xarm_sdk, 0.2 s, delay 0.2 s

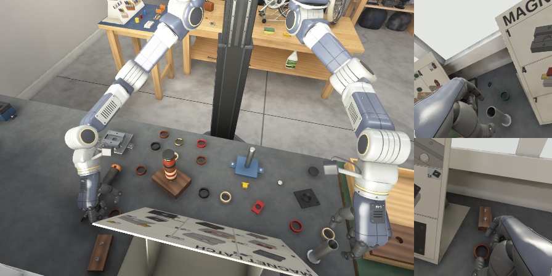R 684 -376 28, 13 50 -86, 97 -25 0, 26, tips 17 19 106, 17 75 107, 6 43 74, -10 40 66, -22 39 60. L 769 211 158, 0 -8 -100, -100 -9 1, 32, tips 15 -14 125, 15 -80 125, 6 -43 75, -10 -40 67, -21 -39 59. Base. Camera 953 -118 703, -65 1 -76, -4 100 5
right.set_servo_cartesian([684.3, -375.9, 27.6, -179.8, -30.8, 75.4])
right.set_gripper_position(227)
right.move_thumb(16.6, 18.7, 106.4)
right.move_index(16.7, 75.1, 107.5)
right.move_middle(6.1, 43.4, 74.4)
right.move_ring(-9.9, 40.1, 66.0)
right.move_little(-21.5, 38.9, 59.7)
left.set_servo_cartesian([769.4, 210.8, 157.8, 179.4, -4.8, -84.7])
left.set_gripper_position(285)
left.move_thumb(15.2, -14.3, 124.5)
left.move_index(14.6, -79.5, 125.5)
left.move_middle(6.1, -43.4, 74.7)
left.move_ring(-9.9, -40.1, 66.6)
left.move_little(-21.2, -39.5, 59.2)
base.move(0.0, 0.0, 0.0)

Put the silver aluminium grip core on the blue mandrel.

right.set_servo_cartesian([684.1, -376.1, 28.2, -179.9, -30.7, 75.4])
right.set_gripper_position(228)
right.move_thumb(16.7, 18.5, 106.4)
right.move_index(16.5, 74.4, 107.5)
right.move_middle(6.1, 43.2, 74.6)
right.move_ring(-9.9, 40.2, 66.3)
right.move_little(-20.8, 38.9, 59.8)
left.set_servo_cartesian([770.7, 210.8, 154.4, 179.7, -4.8, -84.7])
left.set_gripper_position(290)
left.move_thumb(15.3, -13.8, 124.6)
left.move_index(14.6, -79.7, 125.5)
left.move_middle(6.1, -43.7, 74.2)
left.move_ring(-10.0, -39.4, 66.1)
left.move_little(-20.8, -39.5, 59.4)
base.move(-0.2, -0.2, 0.0)
